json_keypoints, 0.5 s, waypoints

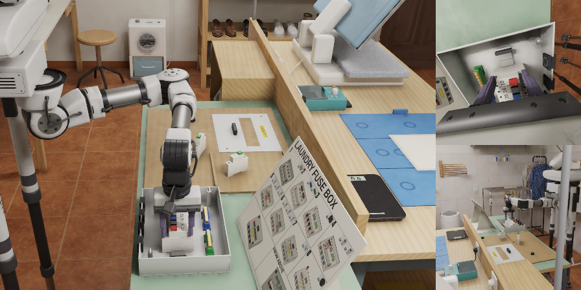R 582 -253 73, 1 0 -100, -100 0 -1, 55. Base. Camera 555 -1221 881, 11 86 -50, 99 -10 4
{"arm": {"points": [581.2, -253.3, 193.5, 619.6, -253.0, 73.7, 544.5, -253.3, 73.2]}, "base": [0.0, 0.0, 0.000]}

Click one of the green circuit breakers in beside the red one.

{"arm": {"points": [588.4, -212.7, 266.5, 628.1, -210.1, 146.7, 550.1, -214.9, 146.2]}, "base": [-0.1, 0.0, 0.000]}
